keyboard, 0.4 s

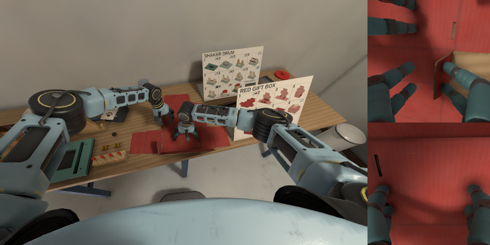R 12 634 336, 0 100 0, -100 0 -8, 112, tips 18 -67 131, 19 66 131, -19 66 131, -19 -66 131. L -103 590 417, 18 98 2, -98 18 -9, 41, tips 19 28 131, 19 -28 131, -19 -27 131, -19 28 131. Base. Head -5 56. Camera 649, 0 83 56, 100 0 0

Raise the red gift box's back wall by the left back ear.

R> x11 L> a30 f4 s4 k1 j8 thumb 0 0 -1
